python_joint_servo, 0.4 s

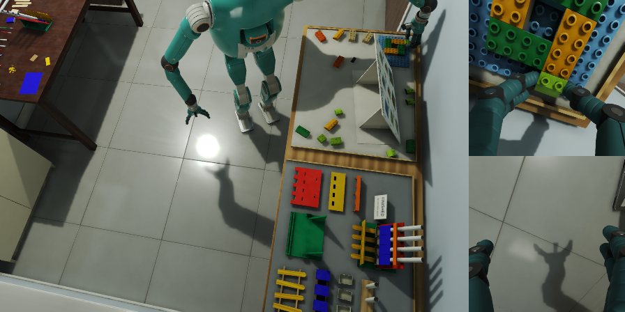R joints 8 44 -59 59 -150 18 132, 73 -419 340, 0 -1 -100, 1 100 -1, 126, tips 0 -75 146, 12 74 147, -12 74 147. L joints 83 98 -113 48 -38 64 121, 345 748 817, 2 -4 -100, -98 21 -2, 31, tips 0 26 145, 12 -16 149, -12 -29 146. Torso joints 425. Base. Camera 1305 -367 2304, -41 4 -91, 32 94 -10
right.servo_j([0.143, 0.768, -1.027, 1.032, -2.618, 0.307, 2.297])
right.gripper.move(0.126)
right.move_thumb(0.000, -0.075, 0.146)
right.move_index(0.012, 0.074, 0.147)
right.move_middle(-0.012, 0.074, 0.147)
left.servo_j([1.447, 1.712, -1.978, 0.832, -0.658, 1.118, 2.104])
left.gripper.move(0.031)
left.move_thumb(0.000, 0.026, 0.145)
left.move_index(0.012, -0.016, 0.149)
left.move_middle(-0.012, -0.029, 0.146)
torso.move(0.425)
base.move(0.000, 0.000, 0.000)

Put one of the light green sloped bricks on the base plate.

right.servo_j([0.143, 0.769, -1.025, 1.035, -2.620, 0.308, 2.298])
left.servo_j([1.444, 1.712, -1.978, 0.835, -0.657, 1.113, 2.104])
left.gripper.move(0.035)
left.move_thumb(0.000, 0.029, 0.146)
left.move_index(0.012, -0.018, 0.149)
left.move_middle(-0.012, -0.032, 0.147)
